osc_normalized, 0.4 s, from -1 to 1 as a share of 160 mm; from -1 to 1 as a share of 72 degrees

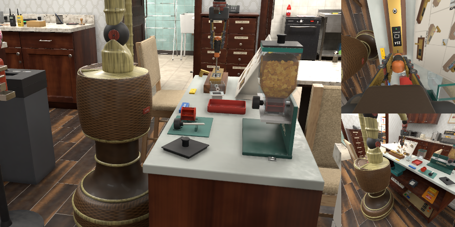R 488 215 1002, -1 0 -100, 96 27 0, 31. Base. Camera 1109 -1416 1241, -45 83 -33, 88 48 0

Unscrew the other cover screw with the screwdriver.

[-0.026, -0.017, -0.001, 0.002, -0.004, 0.690, 1.00, 0.000, 0.000, 0.000]
